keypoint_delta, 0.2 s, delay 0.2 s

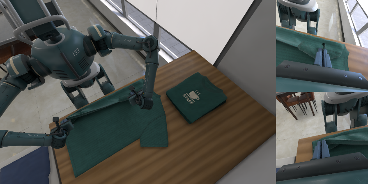R -516 788 264, -40 62 67, 86 -1 52, 4. L -81 744 433, -41 62 67, 85 0 52, 4. Base. Camera 849, -5 86 51, 100 6 0

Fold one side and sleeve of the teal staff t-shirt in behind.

R506515490501496504494496499 L512535479495497500503496505 B500500500
